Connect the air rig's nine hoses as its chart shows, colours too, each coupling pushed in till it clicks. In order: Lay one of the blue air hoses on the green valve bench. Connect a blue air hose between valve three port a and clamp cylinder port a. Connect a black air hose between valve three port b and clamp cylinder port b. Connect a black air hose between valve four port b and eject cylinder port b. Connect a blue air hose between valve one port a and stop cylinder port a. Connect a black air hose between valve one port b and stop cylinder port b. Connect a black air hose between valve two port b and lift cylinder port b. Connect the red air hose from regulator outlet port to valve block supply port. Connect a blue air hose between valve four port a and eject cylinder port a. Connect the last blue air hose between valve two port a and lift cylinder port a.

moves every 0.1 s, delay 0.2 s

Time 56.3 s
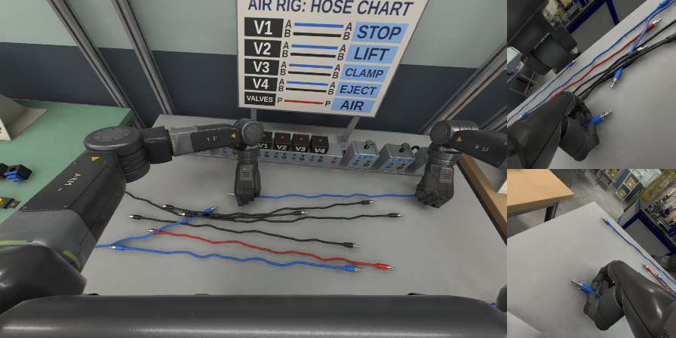C555 R637642321500600507494507400000t518538605i519554606m506543570r490540562l479539556e624559276 L490642324500600500505500600000t518462605i519446607m507457570r490460562l479461556e429575314 E500554

R498470495t502516490i503485491m500500497r500500497l500500498 L499470499i505521485m500500497r500500497l501499498
R497468491t501512493i502489494m500500497l500500498 L500469499
R497471490t501511494i502490495m500500497r500501497l500500498 L500472499m500500497r500499498l500500498
R498481493m500500497l500501498 L500482499
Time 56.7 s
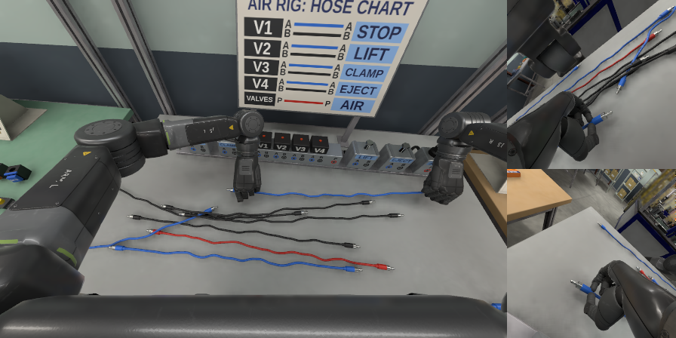C555 R636632320500600507494507400000t518538606i519554607m506544566r490540559l479539553e627555272 L490632323500600501505499600000t518462606i519446607m507457567r491460559l479460554e428571315 E500554

hold
Lt503477484m500499498r499499499l500499499
Rm500501499r499502499l500501499
L499499499
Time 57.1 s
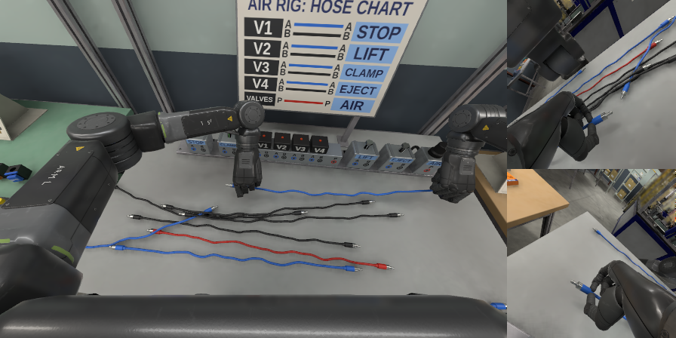C555 R636628319500600507494507400000t517537606i519554607m507544563r490540557l479540551e628553269 L490628324500600500504500600000t518462606i519446607m507456564r490459558l479460552e427568316 E500554

Li505522484m500499499r500499499l500499499
R497496496 L497497497
R488489490 L488489493501502500500
R479480482500500499500 L478481488502504501500
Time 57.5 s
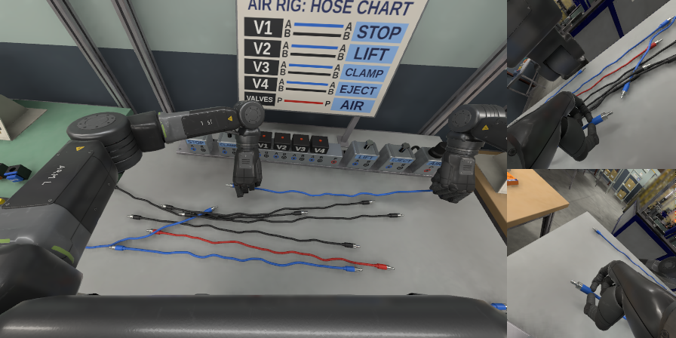C555 R636628318500600507494507400000t517537606i519554607m507545563r490542556l478541551e628553269 L490627323500600500505500600000t518462606i519446608m507455562r490458556l478458551e427568316 E500554

R469474473499500498500 L469475482503505501500
R464472466499499498500t502514492i503488493r500501500l500501500 L465474478503506502500
R461475463500497498500t502516490i503486491 L463476475503507502500
R460479461500496498500t503519488i504484489 L463479473503509502500
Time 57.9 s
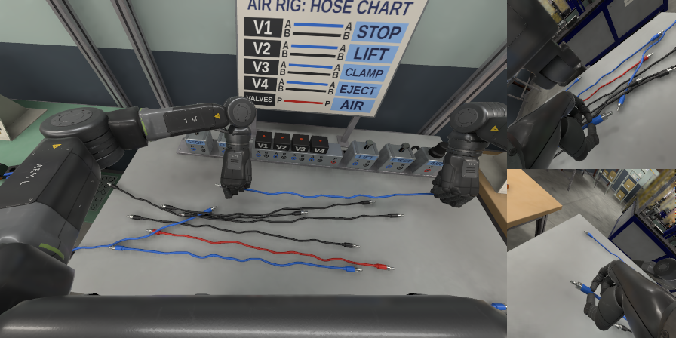C555 R626620309503600506495506400000t517537606i519554607m507545563r490542556l478541551e631551259 L480619318498600504511496599000t518462606i519446608m507455562r490458556l478458551e416564314 E500554

R460483459500495498500t503521486i504482487 L464484472503509501500e470478489
R460487459501495499500t504522485i505480486 L466488472502509501500e471477488
R457490460502493499500t504523484i505479485 L467491473502510502500
R453493465502491499500 L468493476502513502500
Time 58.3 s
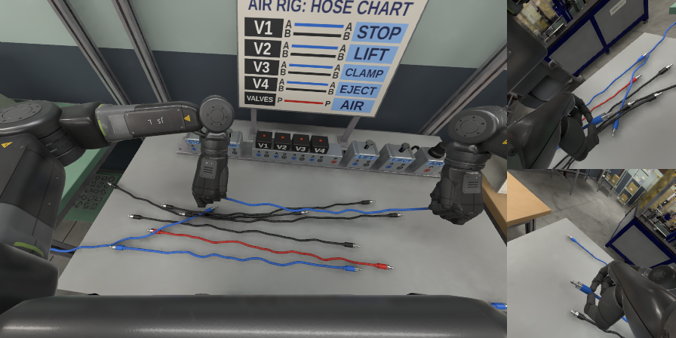C555 R611613295505600508501508400000t518538606i519554607m507545563r490543556l478542551e634550249 L467613308497600509522492597000t518462606i519446608m507455562r490458556l478458551e404556310 E500554

R449495478502487499500t504523483i505479484 L471495487502516501500e483487490
R445496493502484499500e493495536 L475496500502518501500e489481494
R445497510502482500500 L481497513503519500500e498475498
R448497523502481500500 L486498523503520500500e501476500
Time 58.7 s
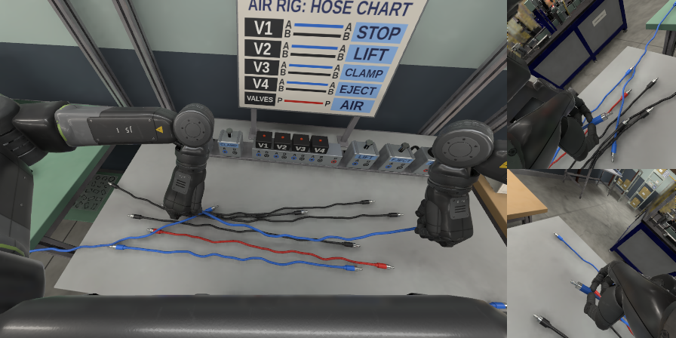C555 R592611286506599512517511402000t518538606i519554607m507545563r490543556l478542551e634550252 L456611303498599513541489590000t518462606i519446608m507455562r490458556l478458551e396551306 E500554

R452499532502481500500 L491499529502520500500e507476504
R454499537502481500500 L495499533502519500500e511478505
R456501538502480501500t503521486i504480486m500501500 L498501534502519500500e513479506
R458500538502480502500t503519487i504482487r500501499e462489551 L500500534502520499500e511485505
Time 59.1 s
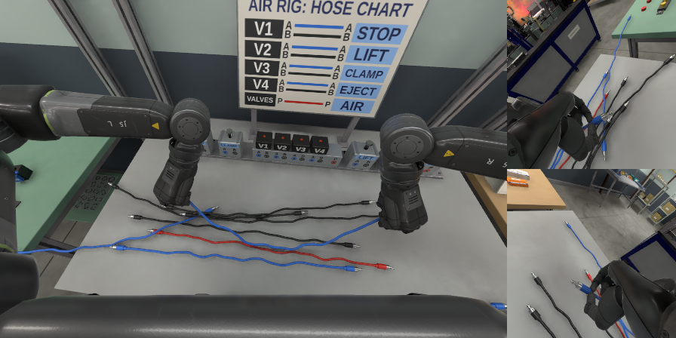C555 R574611297503599516541514410000t518538606i519554607m507545563r490543556l478542551e625547277 L452611313502599516563486576000t518462606i519446608m507455562r490458556l478458551e398542306 E500554

R460502536502480502500t502516490i503485490e461485544 L502501531502520499500e513491506
R463503533502480501500t502514492i503487492m500500499e462482538 L504504528501520499500
R465505530501479501500t502516490i503485490e462487533 L506505525501521499500
R468505527500479502500t503519488i504483488 L509506522500521498500
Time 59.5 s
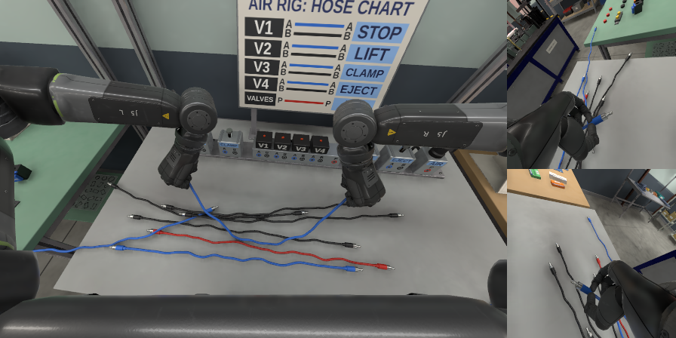C555 R558612312497598518564516424000t517538606i519554608m507545562r490544556l478542551e610542295 L453612325508598516581484556000t518462606i519446608m507455562r490458556l478458551e403538308 E500554

R471508524500480502500t503518489 L512508518500520498500
R473508521500480502500t502514491i503487491 L515508516500520499500
R475511518499479501500t502513492i503488492 L517511513499520499500
R477513517498479501500m500500501 L518513512498520500500
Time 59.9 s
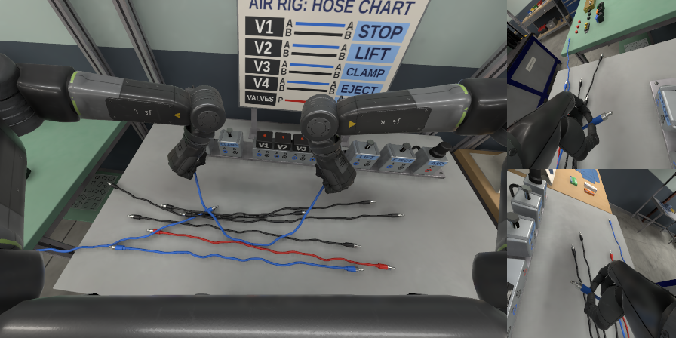C555 R547614322490598516581517444000t517538606i519554608m507545562r490544555l478542551e598541304 L458614333514598513593483532000t518462606i519446608m507455562r490458556l478458551e408539311 E500554

R477516519497480502500t502512493i503488493 L519516513497520499500
R478519521496481502500 L519520516497519499500
R480524523495483502500 L519524518496516499500
R483526523494487502500t502515491i503487491 L518527519495513500500
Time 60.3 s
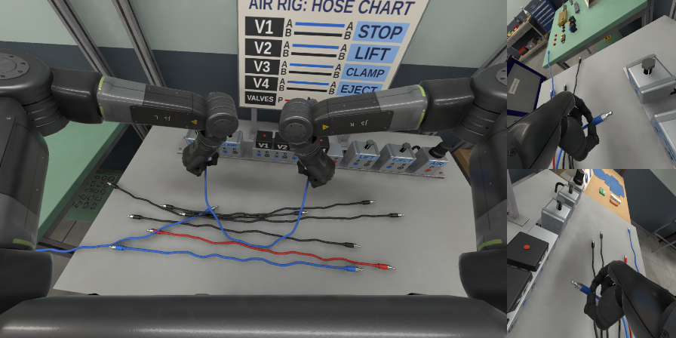C555 R537621329485599508593517467000t517538607i519554608m507545562r490544555l478542551e588545310 L465621339517598504598483507000t518462606i519446608m507455562r490458556l478458551e415542314 E500554

R488526520494492502500t503517489i504484489 L514525517495508500500
R492521515495496502500t503519488i504483488 L510521513496504500500
R497512508t503521486i504481486 L505512507
Rt504523484i505479484
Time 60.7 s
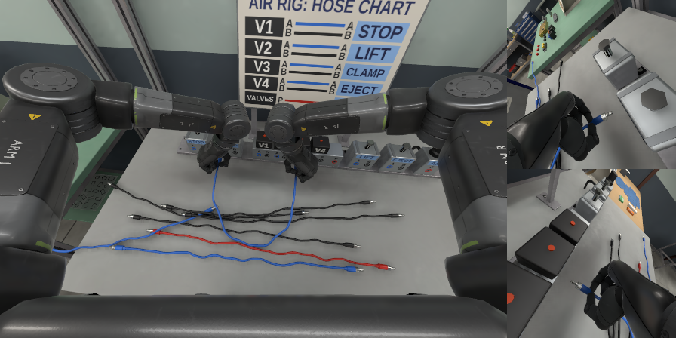C555 R532631337482598497596517478000t517538606i519554608m507545562r490544555l478542551e581551313 L471631345517598495598483496000t518462606i519446608m507455562r490458556l478458551e423549317 E500554

R500499499500500500500t503519487i504482487
Rt502515491i503486491m500500499r500500499l500500499
Rt501512493i502489493
Rt502512493
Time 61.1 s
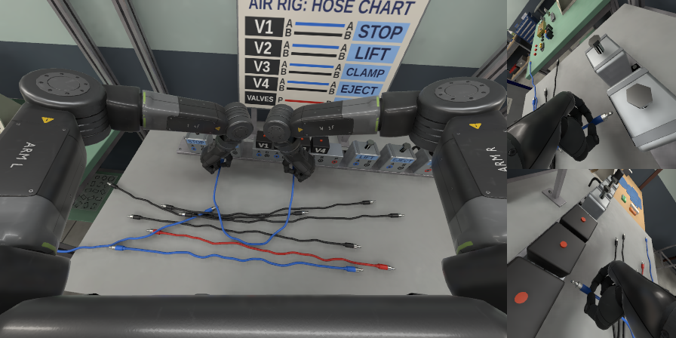C555 R532632338482598496596517479000t517538606i519554608m507545562r490544555l478542550e580552313 L472632346517598495598483496000t518462606i519446608m507455562r490458556l478458551e424550317 E500554

Rl501500501
hold
L501499499
hold
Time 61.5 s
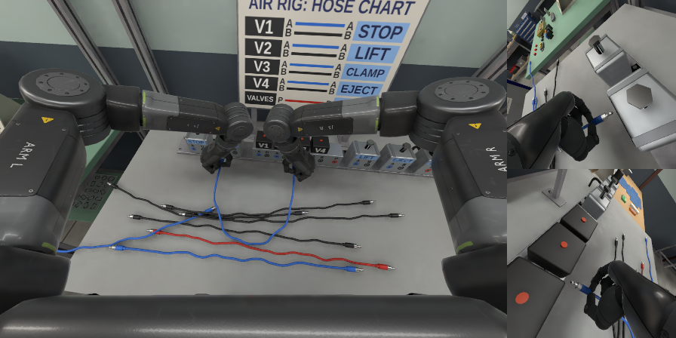C555 R532632338482598496596517478000t518538607i520554608m507545562r490544555l478542550e580552313 L472632346517598495598483496000t518462606i519446608m507455562r490458556l478458551e424550317 E500554

hold
hold
R500501503501501500500 L500500503501499500500
R501502507502501500500 L501501506502498500500
R501502509 L501501508
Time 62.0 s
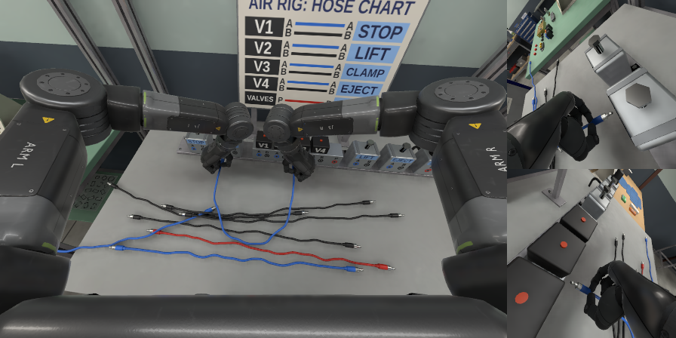C555 R532632338482598497596517478000t518538607i520554608m507545562r490544555l478542551e580552313 L472632346517598496598483496000t518462606i519446608m507455562r490458556l478458551e424550317 E500554

R501501508 L501500508
R501500507 L501499508
R501499507 L501499508
R501498507 L501499507
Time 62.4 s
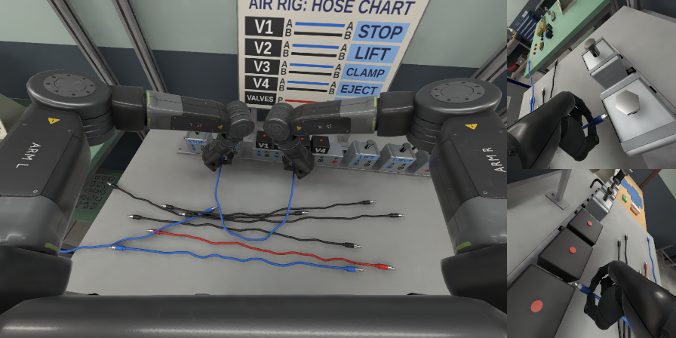C555 R533633342482598498596517478000t518538607i520554608m507545562r490544555l478542551e579553314 L473633350517598497598483498000t518462606i519446608m507455562r490458556l478458551e426551317 E500554

R501498507 L501498507
Rt502514492i502486491m500500501r500500501
Rt503517490i503484489 L500499505
R501499504t503519488i503482487
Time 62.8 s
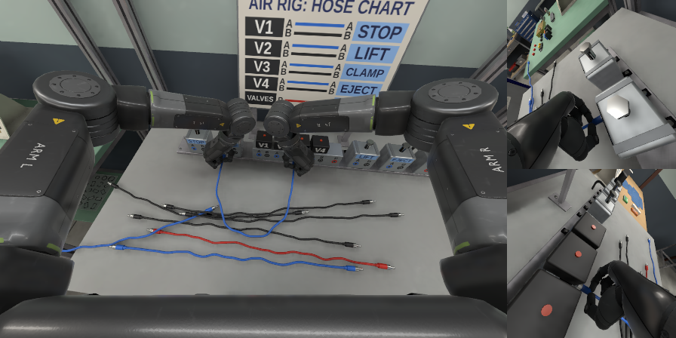C555 R533633344482598498596517478000t517538607i520554609m507545562r490544555l478542551e579553315 L473633352517598497598483497000t518462606i519446608m507455562r490458556l478458551e428551319 E500554

Rt504521486i505480485
Rt504523483i505478482
Rt505524482i506477481
R501498503 L500498503
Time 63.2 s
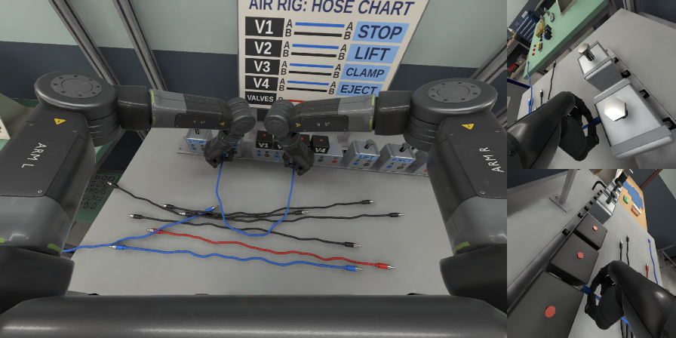C555 R533633344482598498596517478000t517539607i519554609m507545562r490543556l478542551e579553314 L473633352517598497598483497000t518462606i519446608m507455562r490458556l478458551e428551318 E500554

R501498506 L500498506
R502498509 L501499509
R502499511 L501499511
R502499512501501500500 L501499512t504477483i506523482r500499499
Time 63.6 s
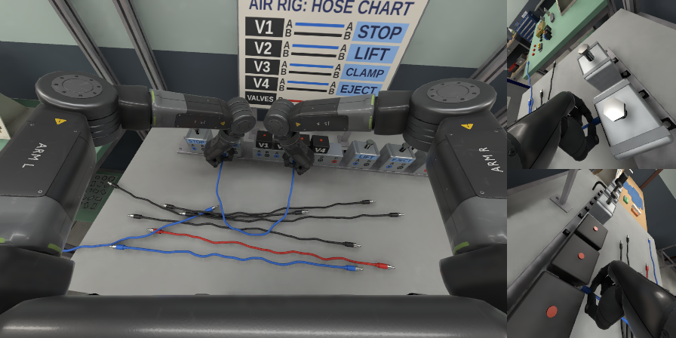C555 R533633346482598498596517478000t517539607i519554609m507545562r490543556l478542551e578553315 L473633354517598497598483497000t517462606i519446608m507455562r490458556l478458551e428551319 E500554

R502499512 L501499512
L501499512
hold
hold
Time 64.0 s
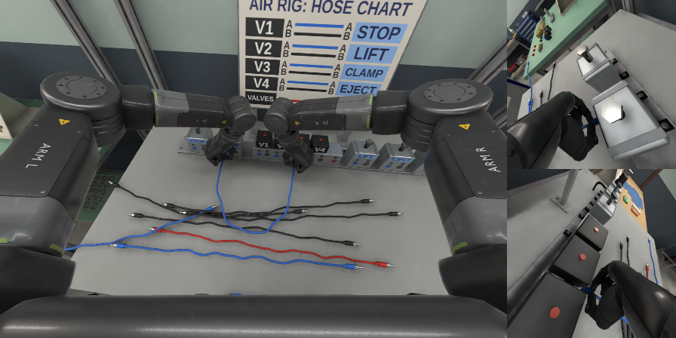C554 R533633347482598498596517478000t516539607i519554609m507545562r490543556l478542551e578553317 L473633356517598497598483498000t517462606i519446608m507455562r490457556l478458551e429552320 E500554

hold
hold
R501499504 L501499504
R500500501 L501499501
R500500498 L500500498
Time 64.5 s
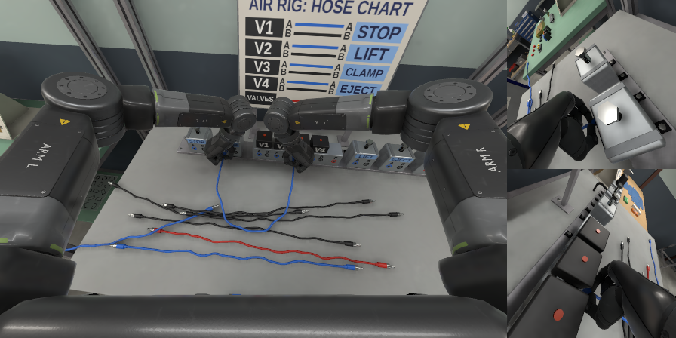C555 R533633348482598498596517478000t516539607i519554609m507545562r490543556l478542551e578553316 L473633356517598497598483498000t517462606i519446608m507455562r490457556l478458551e429552320 E500554

R499500496 L500500496
R499499496 L500500496
R499499496
hold
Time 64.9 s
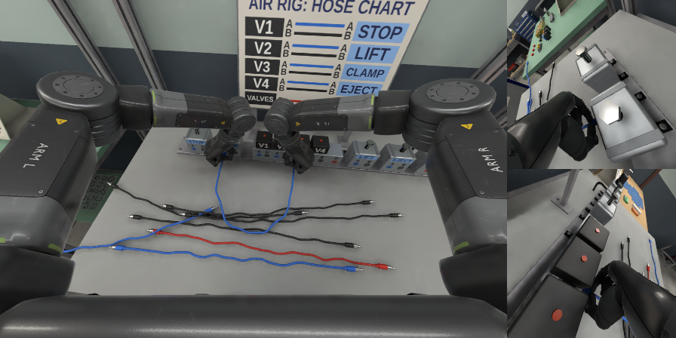C555 R533633345482598499596517478000t517539606i519554609m507545562r490543556l478542551e578553314 L473633353517598497598483498000t517462606i519446608m507455562r490457556l478458551e428551318 E500554

hold
Rt504521485i505479484m500500501r500499501 Lt504479485i505520484m500500501r500500501
Rt502510494i502491492m500498503r500498504l501498502 Lt502490494i502509492m500501505r500502503l500501501
Rt501497500i500505498m500498509r500498507l501499505 Lt501503500i500495498m500503508r500502506l501501504
Rt501491500i499510499m500501508r500498508l501498505 Lt500509501i498490500m499501508r500502509l501502505
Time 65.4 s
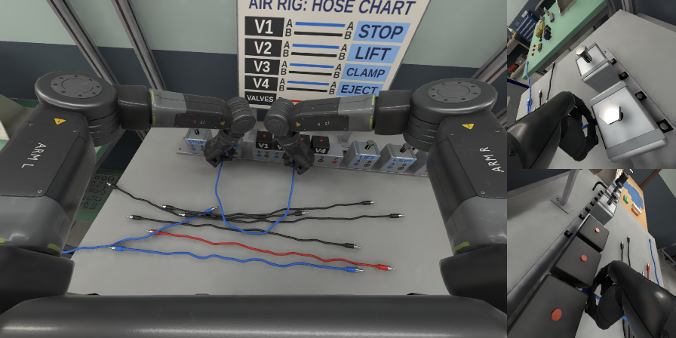C555 R533633345482598499596517477000t517539607i519554609m507545563r490543556l478542551e578553313 L473633353517598497598483498000t517462606i519446608m507455563r490457556l478458551e428551317 E500554

Rt499489501i496511500m500501507 Lt499510501i496489500m499500506l500501504
Ri497508501m500500504r500499503 Lm500499505
Rt500497500i499502500r500500502l500500502 Lt500502500i499498500m500500502r500500502l500500502
Rl500500502 Li500501500m500500502
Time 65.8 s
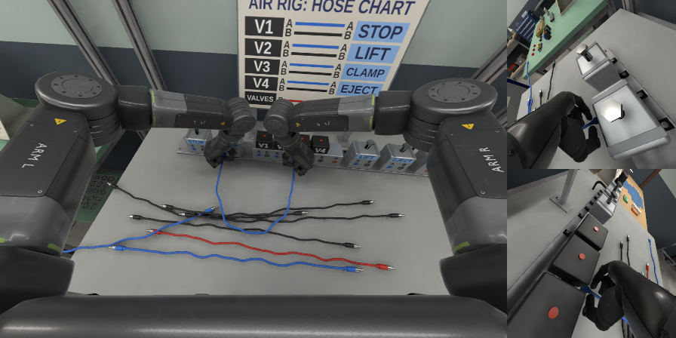C555 R533633345482598499596518478009t518530607i518564608m507545572r490540565l479540556e578553314 L473633353517598497598483498009t517470607i518436608m506456572r490460565l479460556e428551318 E500554

R500495499 L500494499l500500502
R500486497t500501500i500499500l500500502 L500485497
R501476491500502500500 L497474491501498500500
R502469482500505500500 L493467481501495500500l501501501
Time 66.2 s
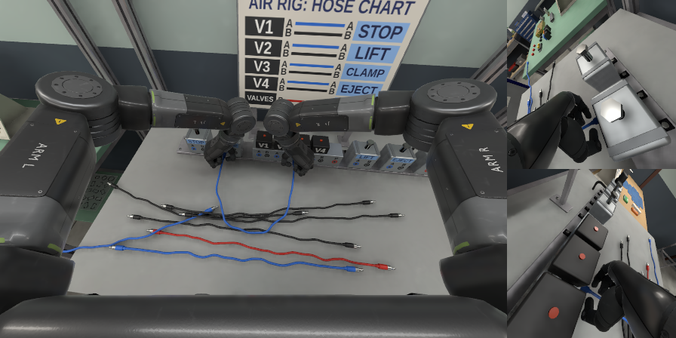C555 R533632344482598499596517478010t518529607i518565608m507543574r490540566l479540558e579552314 L473632352517598497598483498010t517471607i518435608m506457574r490460566l478460558e427550317 E500554

R507471476500509499500l500499500e515482494 L489471473500490500500l501501501e481481495
R514480474500514499500 L484481471499484501500e481486494
R522490477499518498500 L481492473499480502500
R527497480499521497500 L480498475499479503500
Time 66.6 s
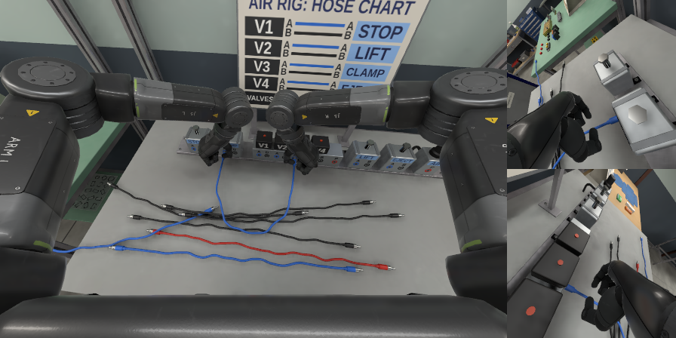C555 R534622338482598501594517470009t518530607i518564608m507543574r490540566l479539559e584546312 L470622346517598500598483506010t517471607i518435608m506457574r490460566l479461559e420543316 E500554

R528500484499521497500 L482501478499479503500
R529501485499520497500 L482502479499479503500
R529502485499520497500 L481502479499479503500
R529502486499520497500 L481502479499479503500
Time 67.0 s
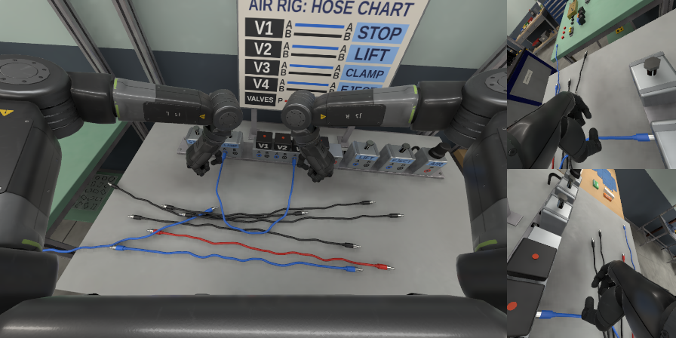C555 R545622331486599504583514446009t518530607i518564608m507543574r490540566l479539559e594546307 L463622337514599503593486533010t517471607i518435608m506457574r490460566l479461559e414544314 E500554

R529503486498520497500 L481502479498479503500
R529503487498520497500 L482503480498479503500
R529503487498520497500 L482503480498479503500
R529503487498520497500 L481503481498480502500
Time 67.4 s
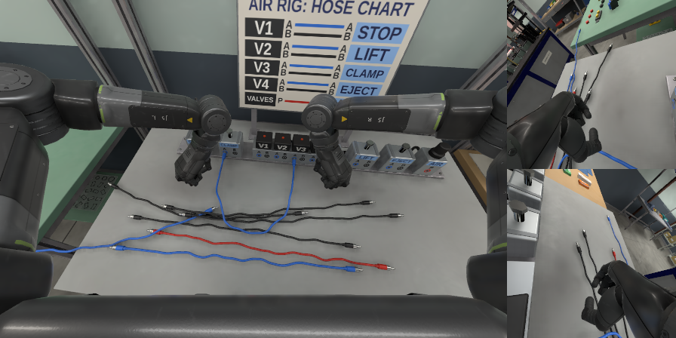C555 R558623325492600505563509423009t518530607i518564608m507543574r490540566l479539559e603548302 L454623328508600505579491561010t517471607i518435608m506457574r490460566l479461559e407546311 E500554

R530503487498520498500 L481503481498480502500
R530503488498520498500 L481503481498479502500
R530503489498520498500 L481504481498479502500
R530503488497520498500 L481504481497479502500
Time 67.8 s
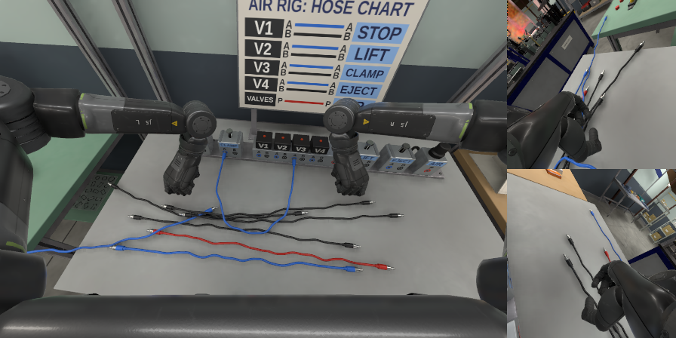C555 R568624321496600505544506410009t518530607i518564608m507543574r490540566l479539559e611549294 L448624322504600504562494578010t517471607i518435608m506457574r490460566l479461559e399548307 E500554

R530504488497519498500 L481504481497479501500
R530504488497519498500 L481504482497479501500
R524503491498516498500 L485503485498483501500
R513501494499509499500 L492501491
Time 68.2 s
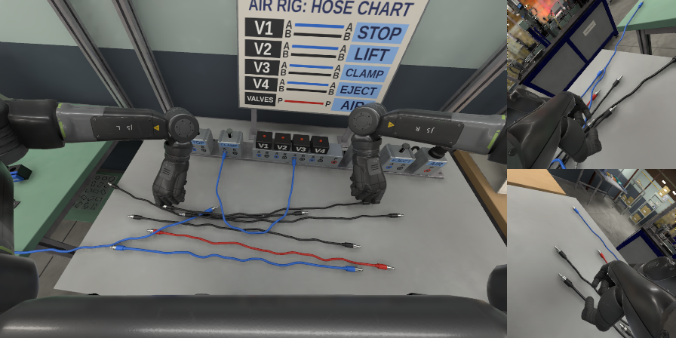C555 R579626317499600502519502402009t518530607i518564608m507543574r490540566l479539559e619550286 L440626315501600502538498593010t517471607i518435608m506457574r490460566l479461559e390549301 E500554

Re501497499
Le501497501
R499499500500500500500
hold
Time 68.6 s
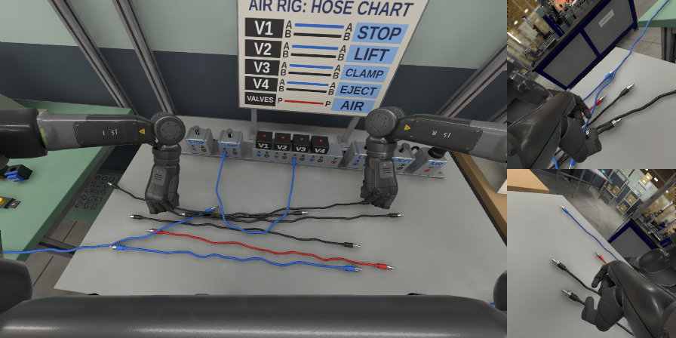C555 R584626315500600500508500400009t518530607i518564608m507543574r490540566l479539559e620549284 L437626313500600500527500596010t517471607i518435608m506457574r490460566l479461559e388550299 E500554

R500500499 L499501499
R499504499 L497506500500501500500
R499510500 L494512500500502500500
R498514500 L493516501500503500500
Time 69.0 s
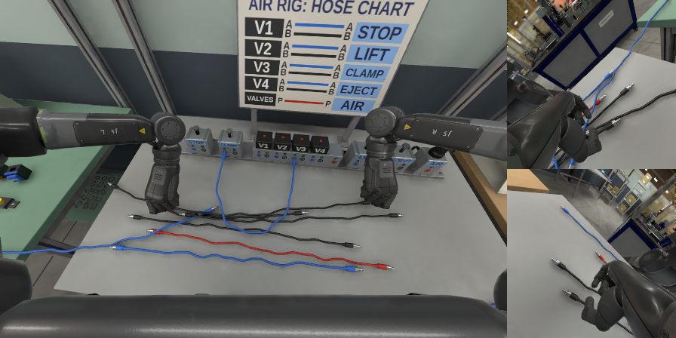C555 R584627315500600500508500400009t518530607i518564608m507543574r490540566l479539559e620550284 L437627313500600500527500596010t517471607i518435608m506457574r490460566l479461559e388549299 E500554

R498515500 L493517500
R498514500 L495517500500502500500
R499513500 L496518500
R499512499 L498518500
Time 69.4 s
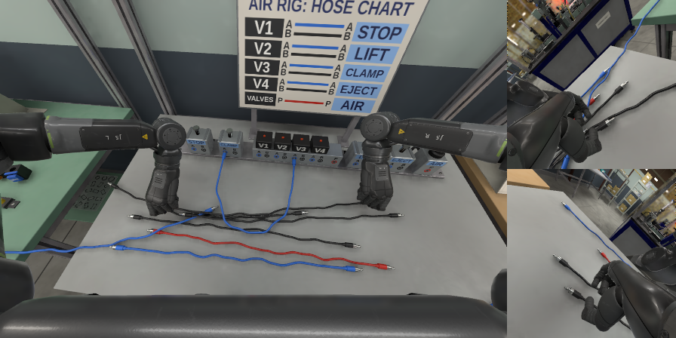C555 R584632315500600500508500400009t518530607i518564608m507543574r490540566l479539559e619552286 L435633313500600500530500595010t517471607i518435608m506457574r490460566l479461559e389553300 E500554

R499512499 L500516502
R499511499 L503510507
R500510499 L505503513
R500508499 L507499514
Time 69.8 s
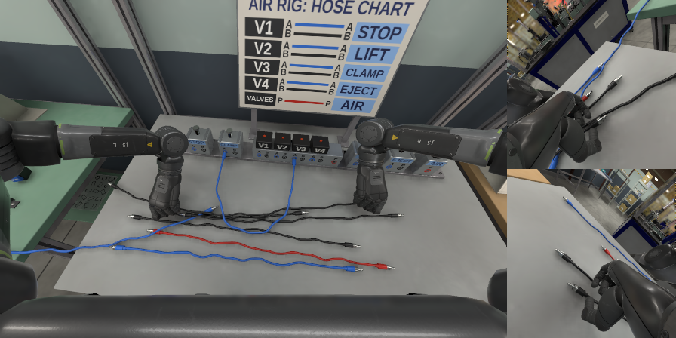C555 R584638316500600500508500400009t518530607i518564608m507543574r490540566l479539559e618554287 L434640314500600499531501595010t517471607i518435608m506457574r490460566l479461559e391556301 E500554

R500507499 L508499510
R499506499 L509502502
R499505499 L509504497
L506503496
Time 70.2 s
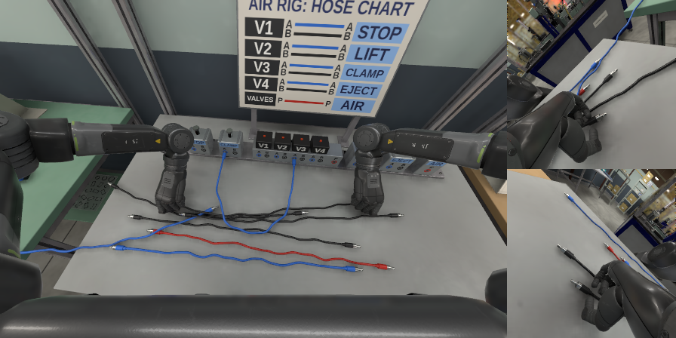C555 R584641315500600500508500400009t518530607i518564608m507543574r490540566l479539559e617556287 L437641319500600499531501595010t517471607i518435608m506457574r490460566l479461559e394557304 E500554

R500501499
hold
hold
hold
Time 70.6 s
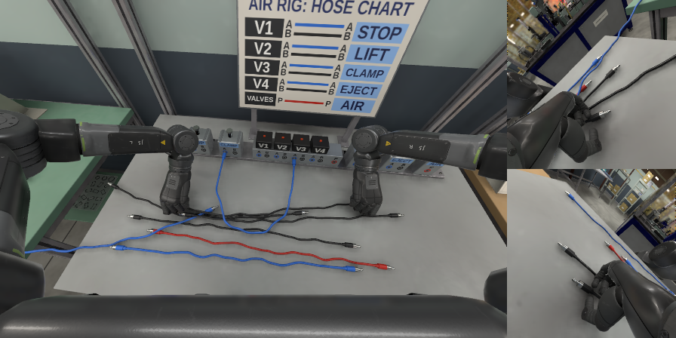C555 R584642316500600500508500400009t518530607i518564607m507543574r490540566l479539559e617556288 L439642318500600500531500595010t517471607i518435608m506457574r490460566l479461559e395558304 E500554

Rt500499500
Rt500501500i500499501 Lt500499500i500501500
Rt500504500i501496501 Lt500495500i501505500
hold
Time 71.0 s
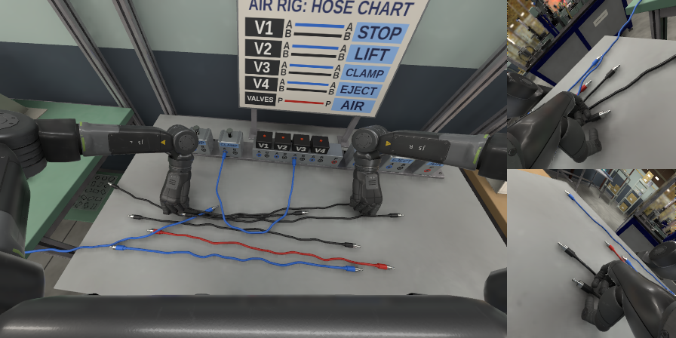C555 R584642316500600500508500400009t518530606i518564607m507543574r490540566l479539559e617556288 L439642318500600500531500595010t517471607i518435608m506457574r490460566l479461559e395558304 E500554

R500500500t500504500i500495500 Li500505500
Ri500495500 Li500505500
Rt500502500i500495500 Lt500499500i500505500
Ri501496501 Lt500499500i501505500
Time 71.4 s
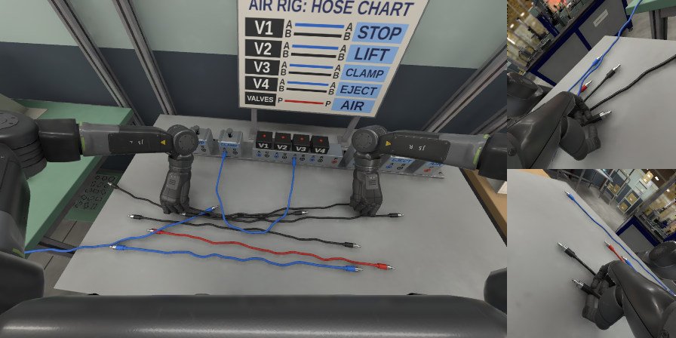C555 R584642316500600500508500400003t518534607i518560607m507543574r490540566l479539559e617556288 L439642318500600500531500595003t517466607i518440608m506456574r490460566l479461559e395558305 E500554

Rt500502500i501496501 L500500499t500498500i501506500
Rt500500499i500499500 Lt500497499i501506499
Rt501511494i502490494m500500498r500500498l500501499 Lt500500499i500502499
Rt502520487i503482487m500500497r500500497l501500497 Lt501489494i502511493m500500498r500500498l500500499
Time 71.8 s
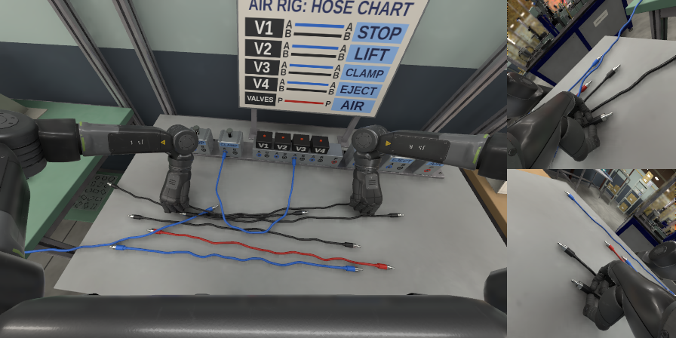C555 R584642316500600500508500400000t518535607i519556608m507543574r490540566l479539559e617556288 L439642318500600500531500595000t517465607i519444609m506456574r490460566l479461559e395558305 E500554

Rt503523485i504479485m500500497l501501497 Lt503481487i504518486m500500497r500500497l500500497
Rt502518489i501484489m500500497r500500497 Lt503477484i505522483m500500497
R499495499t502514492i502487492m500500497r500500497l501501498 L500496500t503478485m500500497r500500497
R499488499t503516491i503485491m500500497l500500498 L500489500t503479486i505521485m500500497r500500497l501499498
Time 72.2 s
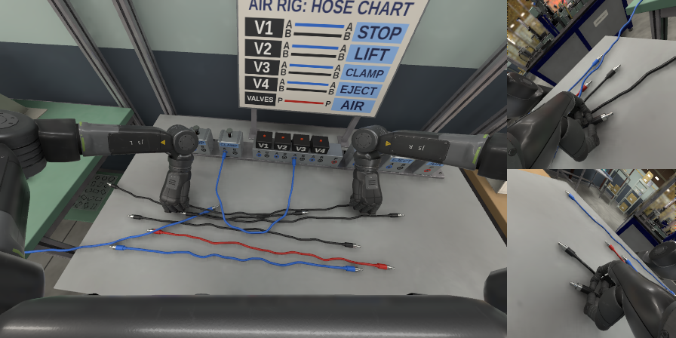C555 R584643316500600500508500400000t517538605i520554606m507543571r490540563l479539557e617556288 L439642318500600500531501595000t518462605i519446607m506456572r490460564l479461557e395558304 E500554

R499479499t502514492i503486492m500500497r500500497l500500498 L500480499m500500497l501499498
R499472499t502510495i502490495m500500497l500500498 L500473498m500500497r500500497l501499498
R499469498t502511494m500500497r500500497l500501498 L500469498m500500497r500500497l500500498e496482498
R498469499i502489494m500500497l500501498 L501469499m500500497l500500498
